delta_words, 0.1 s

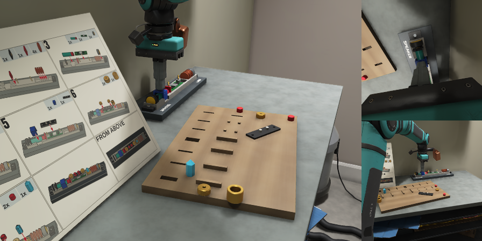R -51 292 896, 0 100 0, -92 0 38, 0. Camera 358, 0 40 92, 100 -1 0

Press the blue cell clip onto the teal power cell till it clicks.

R down 6
